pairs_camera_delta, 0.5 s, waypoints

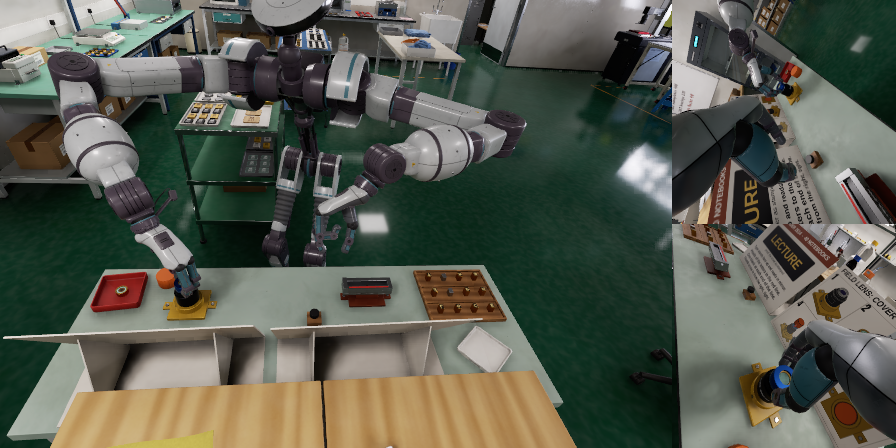R -406 153 926, -6 77 63, 75 46 -48, 39, tips 22 26 153, 30 86 154, 6 85 154. L -6 59 915, -4 97 22, 99 1 11, 23, tips 22 -28 154, 22 -88 155, 9 -54 92. Camera 826, 7 -78 -62

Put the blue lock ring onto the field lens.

R: position x=+0 y=+2 z=+1 rotation rx=-2.1 ry=+22.7 rz=+17.9 grip=-15 thumb thumb_x=+2 thumb_y=+23 thumb_z=-5 index index_x=-1 index_y=-15 index_z=-4 middle middle_x=+0 middle_y=-7 middle_z=-2 | L: position x=+0 y=+0 z=+0 grip=+1 thumb thumb_x=+1 thumb_y=-1 thumb_z=+0 index index_x=+0 index_y=+0 index_z=+0 middle middle_x=+0 middle_y=+0 middle_z=+0
